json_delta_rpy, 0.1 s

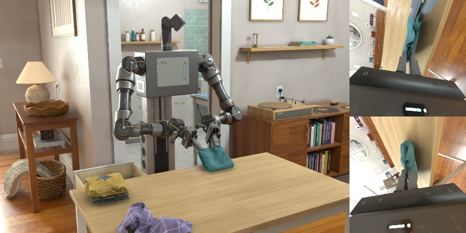R 523 -49 884, 84 25 -49, -50 0 -86, 5. L 522 48 885, 83 -26 -49, -50 0 -86, 9. Base. Camera 2081 -1016 1445, -87 45 -21, 47 88 -1

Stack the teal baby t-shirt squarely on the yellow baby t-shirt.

{"right": {"position": {"x": 3.6, "y": -0.2, "z": 6.9}, "rotation": {"roll": 0.0, "pitch": 2.3, "yaw": 0.0}, "grip": 0.02}, "left": {"position": {"x": 3.1, "y": 0.0, "z": 6.1}, "rotation": {"roll": 0.4, "pitch": 2.5, "yaw": 0.5}}}
